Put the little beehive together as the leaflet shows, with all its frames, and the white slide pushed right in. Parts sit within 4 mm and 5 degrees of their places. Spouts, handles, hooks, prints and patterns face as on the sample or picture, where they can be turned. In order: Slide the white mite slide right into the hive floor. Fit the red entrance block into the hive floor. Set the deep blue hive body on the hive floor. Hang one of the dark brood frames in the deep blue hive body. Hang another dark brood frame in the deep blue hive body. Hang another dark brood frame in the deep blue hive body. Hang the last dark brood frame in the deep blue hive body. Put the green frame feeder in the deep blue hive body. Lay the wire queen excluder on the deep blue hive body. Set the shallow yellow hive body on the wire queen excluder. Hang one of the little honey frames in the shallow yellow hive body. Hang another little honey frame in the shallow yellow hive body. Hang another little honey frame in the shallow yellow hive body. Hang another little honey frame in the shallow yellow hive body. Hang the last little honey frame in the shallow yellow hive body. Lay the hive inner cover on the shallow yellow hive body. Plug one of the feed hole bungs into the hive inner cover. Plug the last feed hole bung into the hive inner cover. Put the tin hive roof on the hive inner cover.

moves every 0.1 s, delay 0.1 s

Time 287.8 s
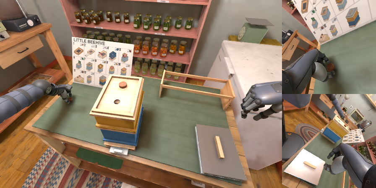C546 R589586309500600500402500519009t515530625i515565625m506543574r490540566l479539560e636577244 L391646378500600500512500401014t515474624i515432625m507457572r490460564l479460558e384575278

Lm500500497r500500497l501500497
L501498500m500500497r500500497
L504489498m500500497l500500498
L509479494m500500497r500500497l500500498e491486495
L518470488500502500500
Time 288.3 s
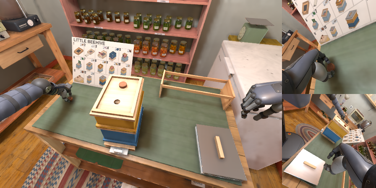C546 R589586309500600500402500519009t515530625i515565625m506543574r490540566l479539560e636577243 L393642377500600501512501401014t515473624i516433625m507456568r490460560l479460555e382572276

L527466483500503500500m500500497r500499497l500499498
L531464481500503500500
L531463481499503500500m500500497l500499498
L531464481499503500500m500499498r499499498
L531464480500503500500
